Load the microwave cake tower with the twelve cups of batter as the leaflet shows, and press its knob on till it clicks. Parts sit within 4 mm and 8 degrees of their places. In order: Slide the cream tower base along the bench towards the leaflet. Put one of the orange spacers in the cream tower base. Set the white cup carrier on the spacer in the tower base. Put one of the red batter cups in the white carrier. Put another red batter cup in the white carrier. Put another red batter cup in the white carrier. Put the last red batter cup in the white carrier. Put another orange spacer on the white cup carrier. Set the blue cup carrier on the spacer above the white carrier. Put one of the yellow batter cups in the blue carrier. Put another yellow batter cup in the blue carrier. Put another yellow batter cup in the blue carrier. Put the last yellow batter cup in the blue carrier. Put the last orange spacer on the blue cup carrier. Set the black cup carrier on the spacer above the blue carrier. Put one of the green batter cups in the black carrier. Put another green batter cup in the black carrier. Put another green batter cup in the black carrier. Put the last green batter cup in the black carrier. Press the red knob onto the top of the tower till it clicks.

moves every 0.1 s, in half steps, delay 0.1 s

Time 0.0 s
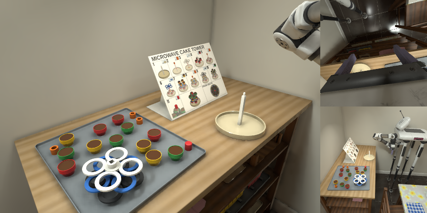C527 R592555342500600500425500433110e606527426

hold
R500494500
R500482500e500482500
R500464500e500464500
R500450500e500452500
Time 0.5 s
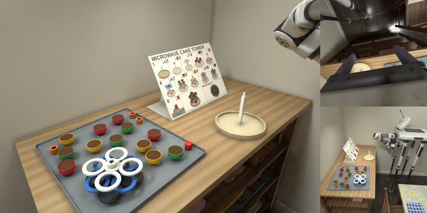C527 R592552342500600500426500433110e606526426

R500444500e502450498
R500450500e500454498
R500456500e500456500
R500464500e498460502
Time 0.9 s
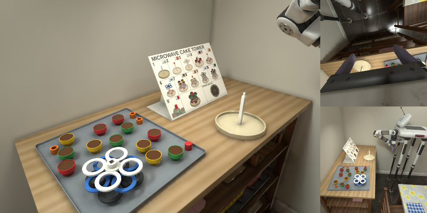C527 R592542342500600500425500433110e606516425

R500478500e498468502
hold
R500500500
hold
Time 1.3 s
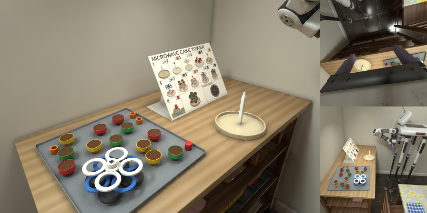C527 R593538342500600500425500433110e606510426

hold
hold
hold
B502504500
B506510499
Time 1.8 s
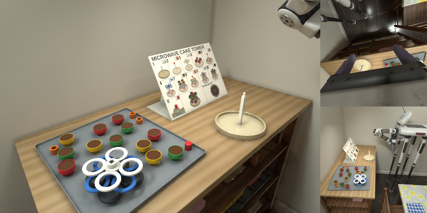C527 R592538342500600500425500433110e606510426

B510518499
B514525499
B517531498
B520536498
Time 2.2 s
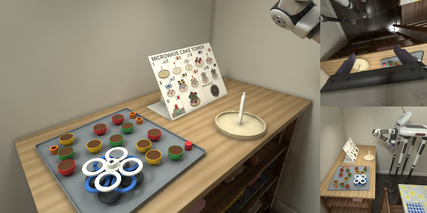C527 R584538340500600500425500434110e599510425

B522539498
B524542498
B524543497
B524543497
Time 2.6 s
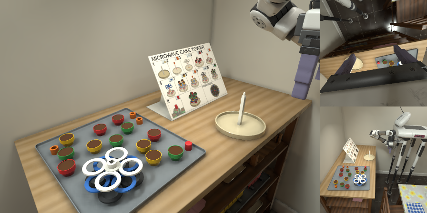C527 R566538337500600500425500434110e582510421

B523541497
B522538498
B519534498
B516529499
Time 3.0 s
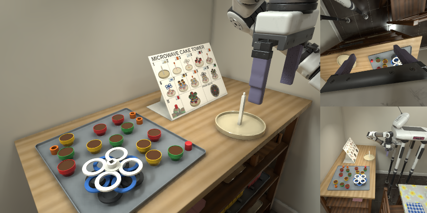C527 R547538334500600500424501435110e564510418

B513524499
B509517499
B505510499
hold
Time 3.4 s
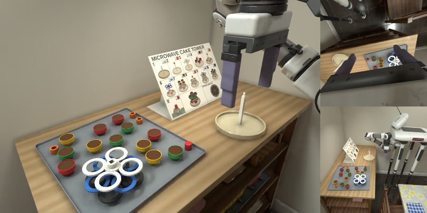C527 R537538332500600500424501435110e553510416

hold
hold
hold
hold
R499502508500508500460
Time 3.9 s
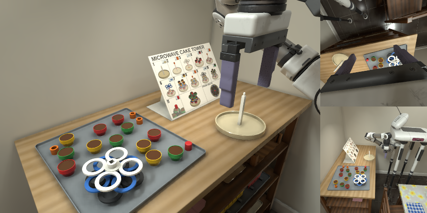C527 R537538332500600500424500435110e552510416

R497504520498516500460
R495510540496532498460
R492512559496546496500
R489516571494556496460
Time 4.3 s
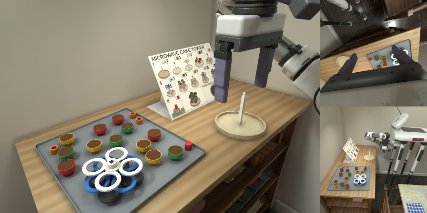C527 R536539338501600499415500448093e556511420

R487516577494560498460
R487518579494564498461
R487518579494564498500
R487518579494564500500
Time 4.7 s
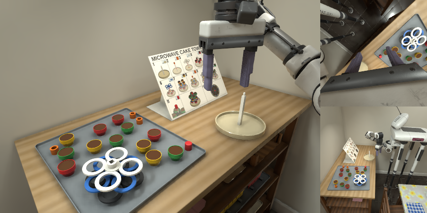C527 R534543353501600494401500488066e570514432

R485518579494562500500
R485518579494562500500
R485518579494564502500
R486518581494564502500
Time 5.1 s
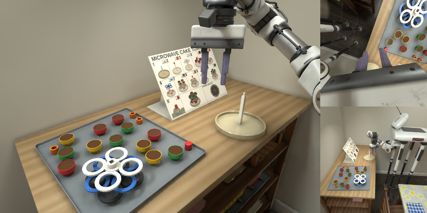C527 R531546369497599489405501532032e586518440

R487518579494562504500
R486518581496562504500
R486518581496564504500
R484518581496564504500
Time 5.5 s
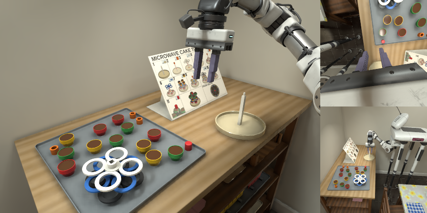C527 R528550386489599489429500570032e601520444

R486518581496564506500
R486520581498562506500
R486520583498562506500
R486520583500562506500e534508500
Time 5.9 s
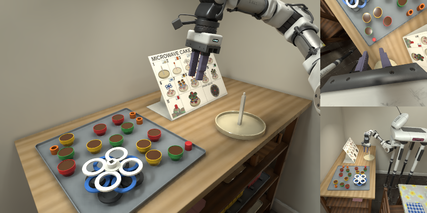C527 R524554402482598493466500594032e613520444

R486522583500564506500e524522506
R487522579500560506500e520516505
R489520571500554506500
R491516551502538506500
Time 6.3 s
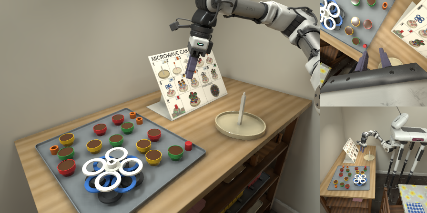C527 R522558418476597502509501600032e619523444

R494512530502522504500
R497508514500510502500
R500504506500506500500
R500502502
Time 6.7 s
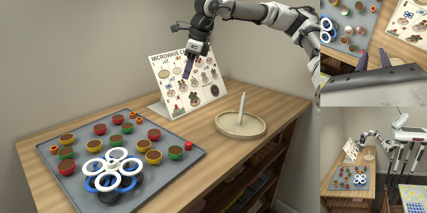C527 R520561424475597506524501597032e621522444

hold
hold
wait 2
R514502503500498500500
R534506506
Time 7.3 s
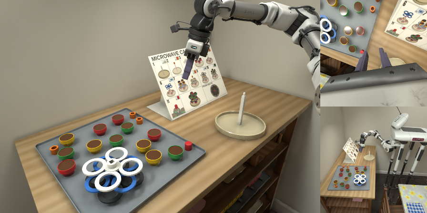C527 R520561424475597506525500597032e621522444

R565512508500494498500
R589516510500492496500
R607522511498490496500
R615524512498490496500
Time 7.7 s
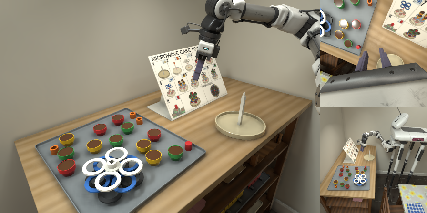C527 R532563426476597506521500598032e632526442

R619526512500488494500
R617526512500488494500
R617526512500488494500
R617528514500490494500e592564441
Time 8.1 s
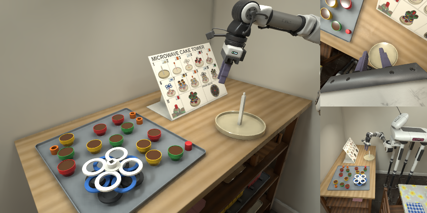C527 R555568429478598503514500599032e655536435

R613528512500490494500
R601528511498490494500e581540428
R573524509e558510438
R542518505500496496500e537494457
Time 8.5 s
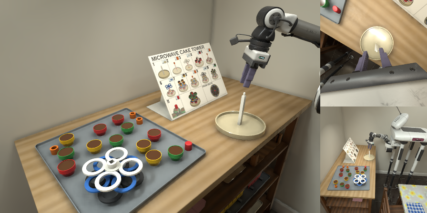C527 R578574431481598501506500600032e673548422

R520512503e517496479
hold
R504502502
hold
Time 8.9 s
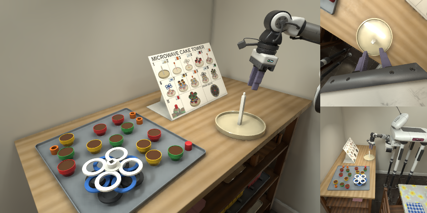C527 R584576432482598501505500600032e678548416

hold
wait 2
R490506501500496500500
R478514502500492500500
R470526502500488500500
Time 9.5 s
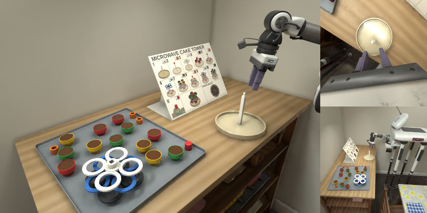C527 R584577432483598501504500600032e678548416

R470534502500488500500
R480540501500492500500
R492542501
R500538500
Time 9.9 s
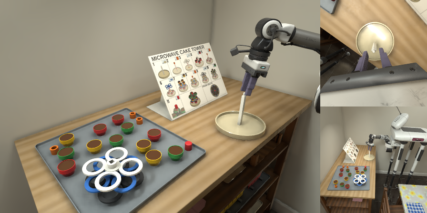C527 R578583432483598499497500600032e674550421

R500530500500500500474
R500518500
R500508500
R500502500
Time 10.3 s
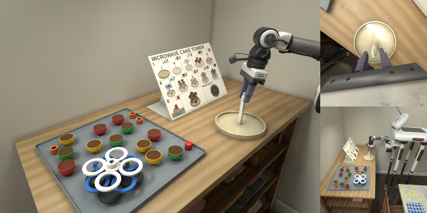C527 R578589433483598499496500600032e675554421

hold
hold
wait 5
R492492499
R478484500
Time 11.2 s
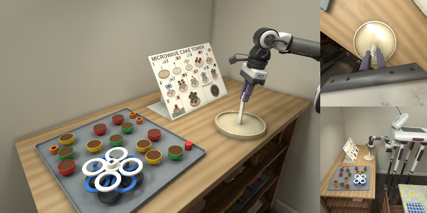C527 R578590433483598499496500600016e675554420

R448478502
R420476504
R398482503
R392484501
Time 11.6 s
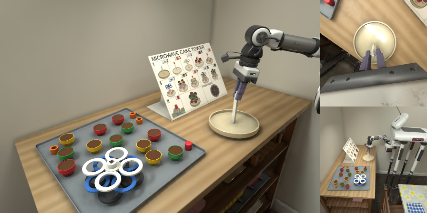C527 R569587433483599499496501600016e666550429

R396490501
R406494501
R430498501
R458500501
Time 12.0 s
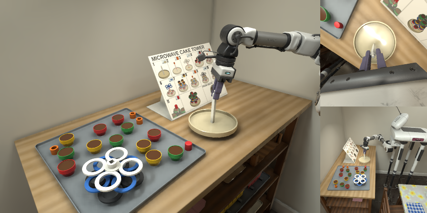C527 R547586433483599499496500600016e646544441

R484504501
R496508500
R502510500
R502512500500500500516
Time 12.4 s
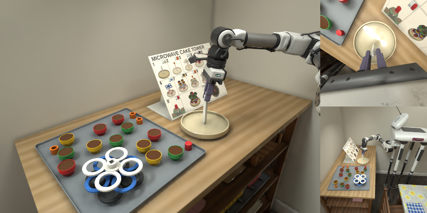C527 R542588433483598499496500600016e641544444

R502506500
hold
hold
hold
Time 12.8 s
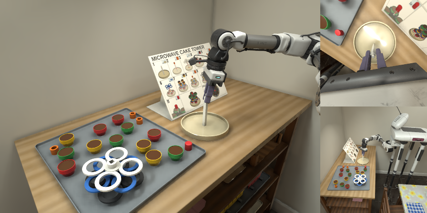C527 R542589433483598499496500600017e641545444

hold
hold
hold
R498488500
R498472500500502502500
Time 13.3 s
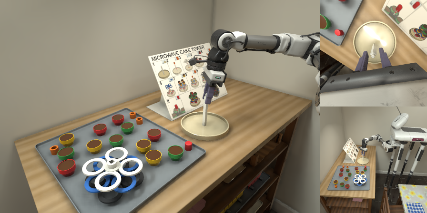C527 R542590433483598499496500600032e641545444

R490444501500506502500
R480424503500514504500
R454420505501528510500
R430434507501542516510
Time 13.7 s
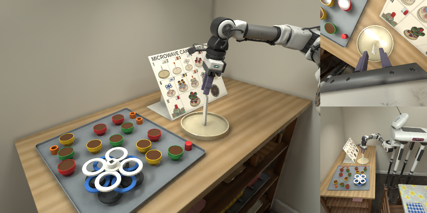C527 R539578434480598501503500600032e639539443

R414464510503550520500
R411490512506554522500
R411512514510556521500
R411524514511556521500
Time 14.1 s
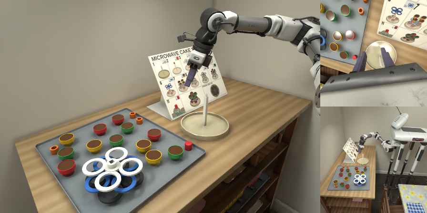C527 R522571435470594512538500593042e629531445

R413536514513556519500e418482508
R415542514513556517500
R415548514515558517500
R415550516517558515500
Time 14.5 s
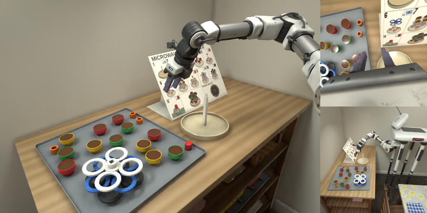C527 R504579438467589533571500571042e613527446

R417554516519556513500
R419556516521556511500
R421560514523556508500
R423562511523556506500
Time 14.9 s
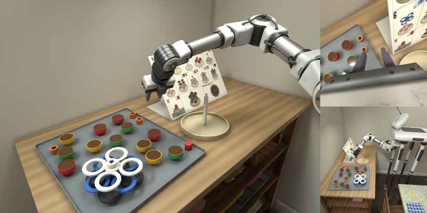C527 R487589442478580555593500537042e587527444

R433568511520550505500
R444566508518542503500
R466554506512526501500
R484536503508512499500
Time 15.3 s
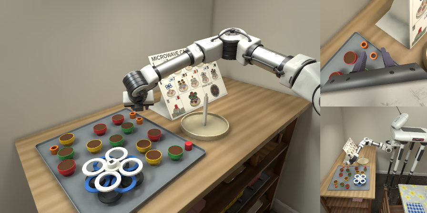C527 R474602443496572569600500505042e560536435

R498520502
R498510500502502500500
hold
R500504500
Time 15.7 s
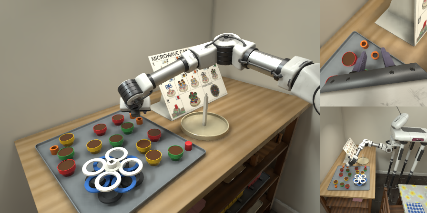C527 R473605444499570571600500501042e555540433

hold
hold
hold
R500512502
R500526502
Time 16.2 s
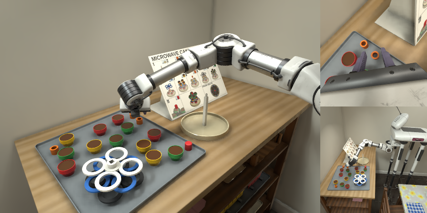C527 R473606444499570571600500501042e555540432

R500538504
R500540502
R500536502
R500528500498500500479
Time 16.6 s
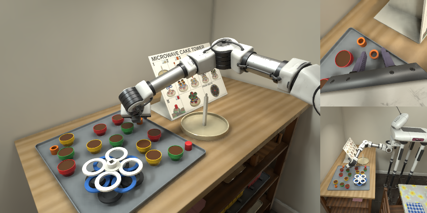C527 R473613444499570571600500501042e555544433

R500518500
R500508500500500500500
hold
hold
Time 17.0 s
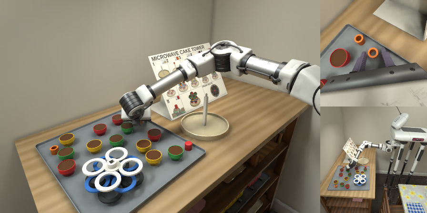C527 R473616444499571571600500501040e554546433

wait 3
R500500500500500500495
hold
hold
R502488500500498500500
R506472500500496500500
R518446503500486500500
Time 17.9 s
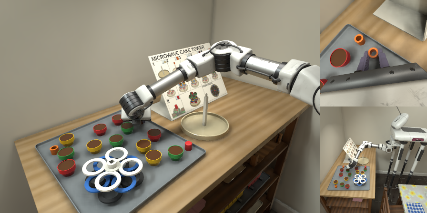C527 R473616444499571571600500502026e554546433

R534428506500476500500
R553420508500464500500
R567424509500456500500
R573430509500450498500
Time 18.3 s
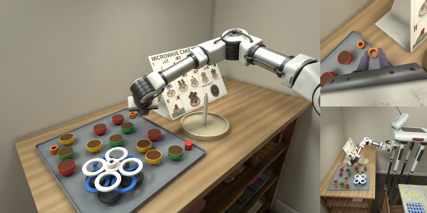C527 R480603445487570570598500517026e566535438

R575438507498450498500e651474538
R575444507498450500500e661494531
R575448507500450500500
R575450507500448500500
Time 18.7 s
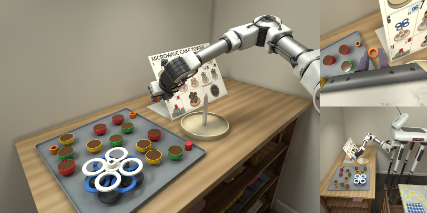C527 R495590447465571561587500550026e596528446

R575454505500448500500e664522493
R575456505500448502500e663538483
R577458505500448500500e654528465
R579460505500450500500
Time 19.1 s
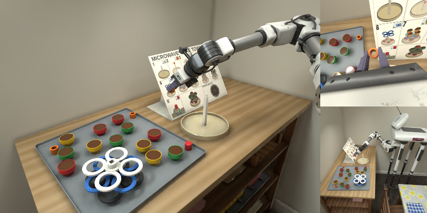C527 R510580447445571545563500578026e629529444

R579464505498450500500
R579466505498450500500
R579470505498448500500
R580476504500448500500e576580463
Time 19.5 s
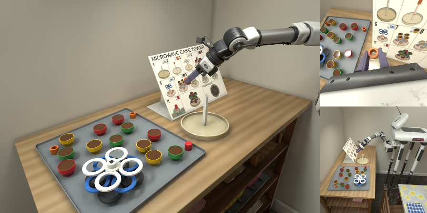C527 R526573448434571523533499595025e655533434

R580484502498448500500
R574504501498452500500
R566520501498458500500
R542528501498472500500
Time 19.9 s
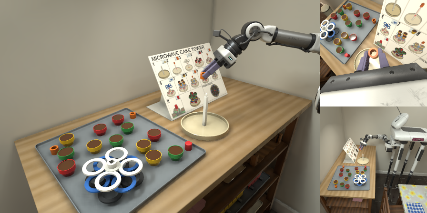C527 R542569448429571499498499600025e669549427

R520528501498486498500
R504520500
R502512500
R500506500500500500500
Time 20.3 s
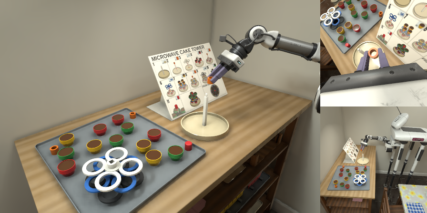C527 R548574449430571489485500599026e671557425

hold
R500500500
hold
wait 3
R495502488
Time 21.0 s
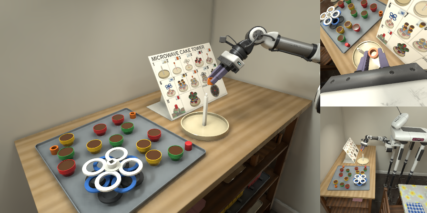C527 R548575449430571489485500599025e671557425

R488504477
R484506465
R481506459
R481506457
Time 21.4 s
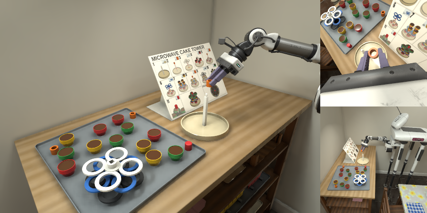C527 R545576443430571489485500599026e670557425

R481508459
R484506467
R488506475
R490504479
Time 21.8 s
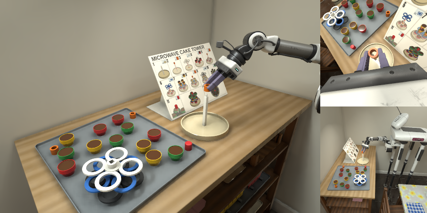C527 R542577436430571489485500599025e670555426

R493508480
R495512488
R498518496
R500520498
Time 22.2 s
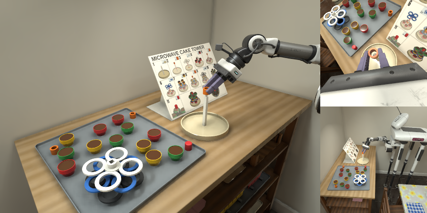C527 R541579433430571489485500599025e669555426

R500524498
R500532500
R500544500
R500556500
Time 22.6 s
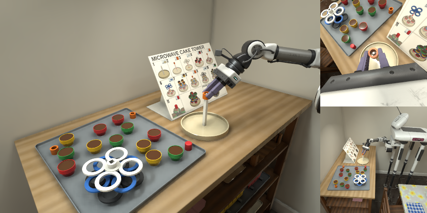C527 R541585433430571489485500599025e670557426

R500560500
R500564500
R500564498
R500564498
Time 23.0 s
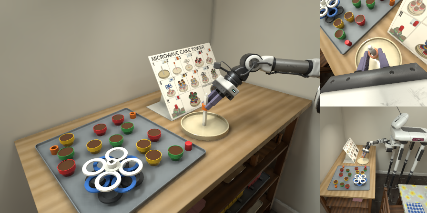C527 R541597433430571489485500599025e670563425

R500562498
R500560498
R500556498
R500542498500498500500
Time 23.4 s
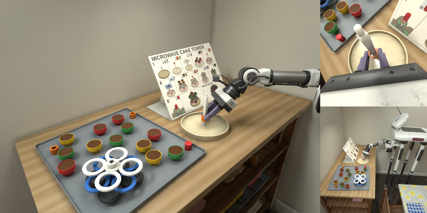C527 R540610433430571489485500599025e671569423

R502526500500498500513
hold
R500504500
hold
